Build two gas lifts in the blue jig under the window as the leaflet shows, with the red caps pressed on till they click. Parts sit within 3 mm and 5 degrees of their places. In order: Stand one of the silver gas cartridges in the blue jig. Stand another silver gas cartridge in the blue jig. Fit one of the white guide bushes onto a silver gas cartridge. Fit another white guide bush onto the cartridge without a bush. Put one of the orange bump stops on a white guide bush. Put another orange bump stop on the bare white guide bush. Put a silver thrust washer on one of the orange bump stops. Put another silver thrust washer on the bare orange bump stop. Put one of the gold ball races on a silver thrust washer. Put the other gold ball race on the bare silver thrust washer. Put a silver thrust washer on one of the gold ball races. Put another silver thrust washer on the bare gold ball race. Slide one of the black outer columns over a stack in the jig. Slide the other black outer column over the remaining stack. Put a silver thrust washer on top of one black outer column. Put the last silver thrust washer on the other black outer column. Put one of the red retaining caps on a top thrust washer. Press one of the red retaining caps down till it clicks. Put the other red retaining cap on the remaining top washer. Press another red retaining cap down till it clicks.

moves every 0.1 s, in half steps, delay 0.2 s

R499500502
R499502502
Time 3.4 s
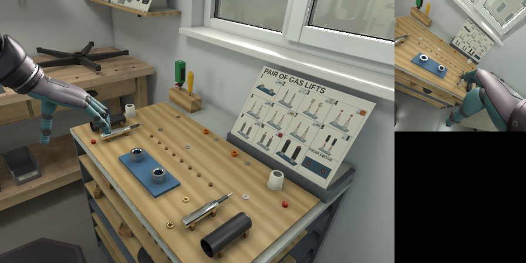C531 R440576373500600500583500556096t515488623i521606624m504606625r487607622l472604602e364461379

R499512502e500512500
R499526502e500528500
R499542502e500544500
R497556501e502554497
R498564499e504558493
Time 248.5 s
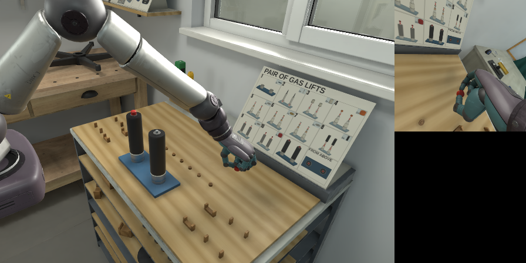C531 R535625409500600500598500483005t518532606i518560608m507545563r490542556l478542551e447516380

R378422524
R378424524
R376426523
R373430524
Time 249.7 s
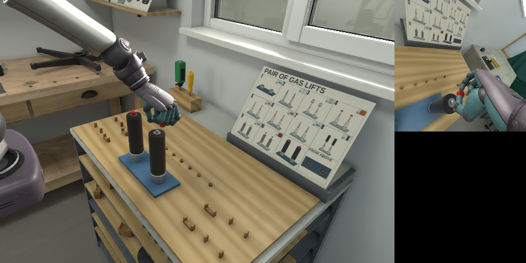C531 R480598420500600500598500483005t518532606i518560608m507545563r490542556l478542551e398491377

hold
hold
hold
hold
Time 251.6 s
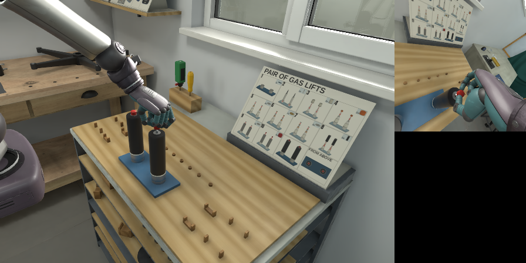C531 R477600420499600500599501483005t518532606i518560608m507545563r490543556l478542551e398491378

R497510498
R498510499
R498512499
R499510497
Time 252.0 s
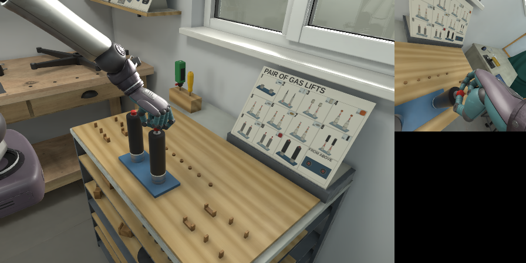C531 R477602420499600500599501483005t518532606i518560608m507545563r490543556l478542551e399491378

R499508497
hold
hold
hold
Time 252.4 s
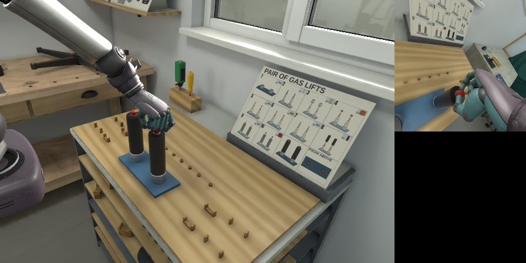C531 R477604420499600500599501483005t518532606i518560608m507545563r490543556l478542551e401492378

Ri501495498
Rt500501499i500498499
Rt500499500i500501500
Rt500496501i500503500
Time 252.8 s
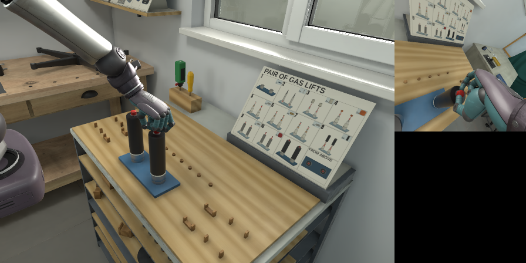C531 R477604420499600500599501483005t518532606i519560608m507545563r490543556l478542551e401492378

Rt500495501i500503499
Ri500503500
Rt500500499m500499504r500498502l500499502
Ri499501500m500500506r500498506l500498505
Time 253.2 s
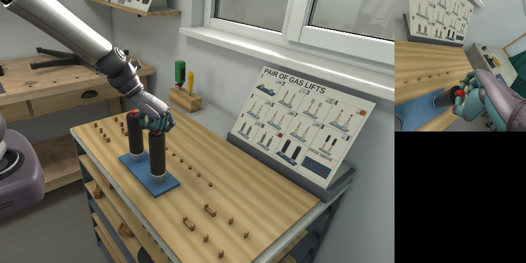C531 R476604420499600500599501483011t518528607i518563608m507545563r490543556l478542551e401492378

Rt499501499i499501500m500500506r500500505l500499504
Rm500500506r500500503
Rm500499505r500500502l501500502
R498496499r500500502
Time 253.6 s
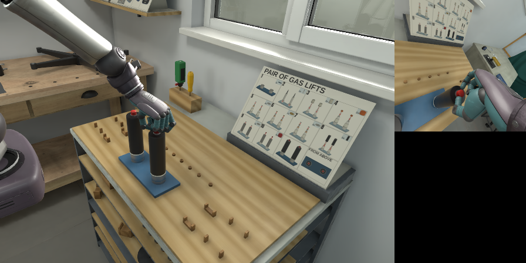C531 R476604420499600500599501483011t518528606i517565608m507545569r490541561l478540555e401492378

R498492499r500500502l500500502
R498488499r500500502l500500502
R497488498m500500501r500500502
R495488497
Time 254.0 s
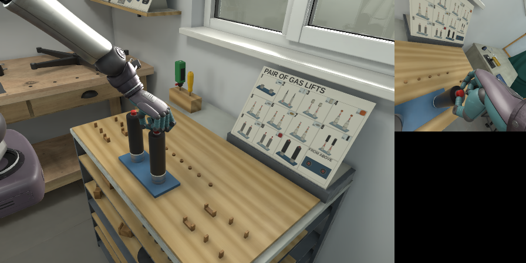C531 R476603420499600500599501483011t517528606i517565608m507544573r490541563l478540557e401492378

R492490497r500499501l501499501
R489492498502500501500r500499501
R488492497
R487494499
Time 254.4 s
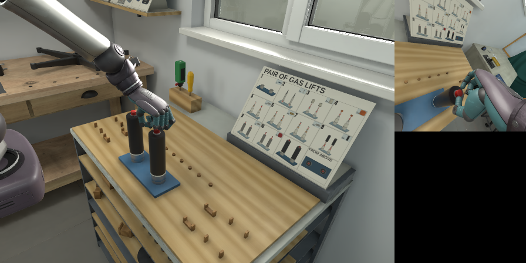C531 R476602420499600500599501483011t517528606i517565608m507543574r490541565l479539559e399491378

R487498499
R487502499
R487504499
R489506498
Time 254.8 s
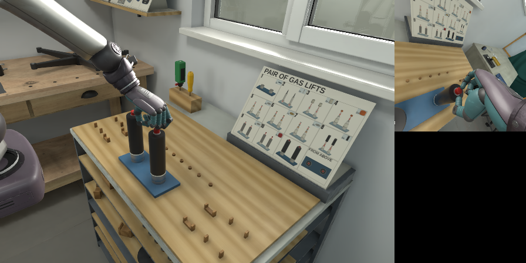C531 R474601420499600501599501483011t517528606i517565608m507543574r490540566l479539559e397491377

R494508498
R497512498
R499514497
R498516496
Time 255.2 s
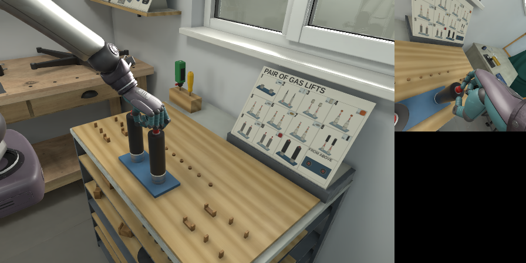C531 R472602420499600501599501483011t517528606i518565607m507543574r490540566l479539559e396491377

R497518498
hold
R497516498i499501503
R498500499500500500500i499501504
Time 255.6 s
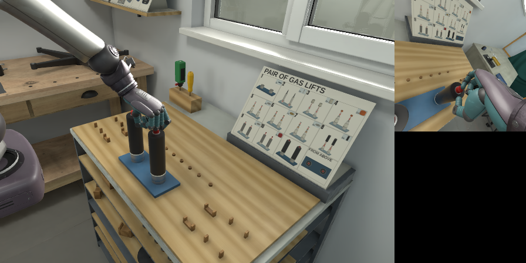C531 R473602420500600501599500483011t517528606i518564605m507543574r490540566l479539559e397491377

R498500499499500502500i499502505
Ri499502505
Ri499502504
hold
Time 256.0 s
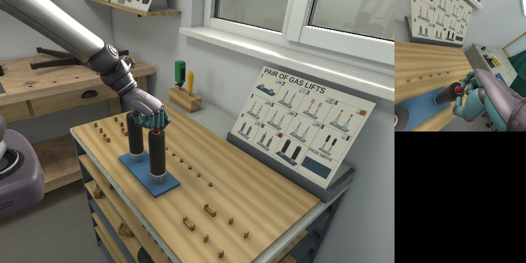C531 R473602420501600501599499483011t517528606i518565607m507543574r490540566l479539559e396491377

hold
R494490494t499493500i498510502
R488472490t499492500i498515502
R476452478t499492500i498515501
R465440469i500505499
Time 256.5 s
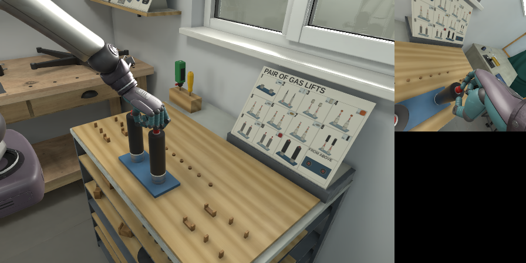C531 R473601420500600501599500483013t517527606i517566609m507544574r490540566l479539559e396491377

R455442462i501498498
R454454461i501495498
R466470471
hold
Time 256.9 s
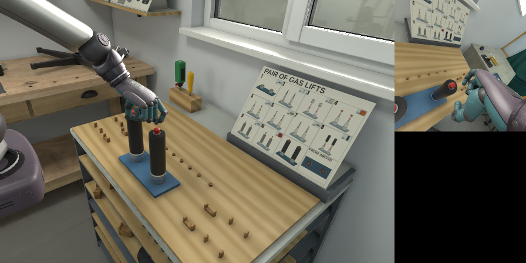C531 R468594416500600501599500483027t516519606i516578609m507544574r490540566l479539559e383490375

hold
hold
R499500497
hold
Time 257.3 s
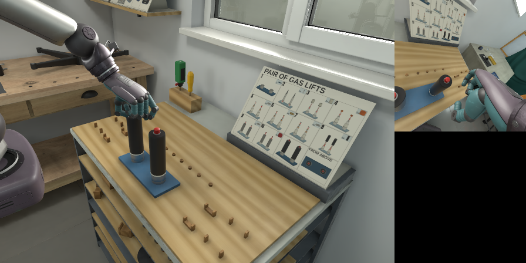C531 R464590413500600501599500483025t516519606i517575608m507544574r490540566l479539559e374491373

hold
hold
hold
hold
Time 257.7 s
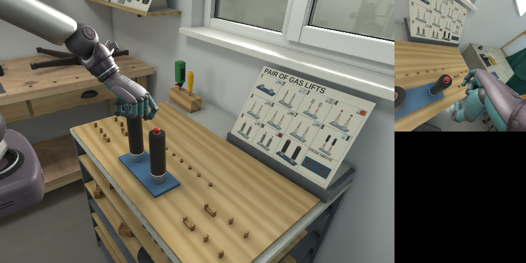C531 R464590413500600501599500483025t516519606i517575608m507544574r490540566l479539559e374491373

hold
hold
hold
hold
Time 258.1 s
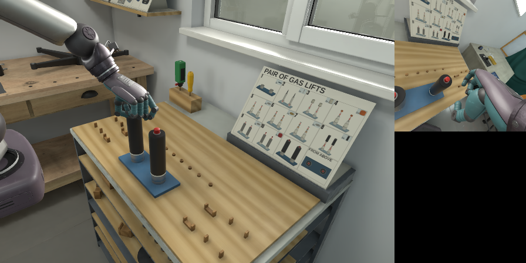C531 R464590413500600501599500483025t516519606i517575608m507544574r490540566l479539559e374491373

done
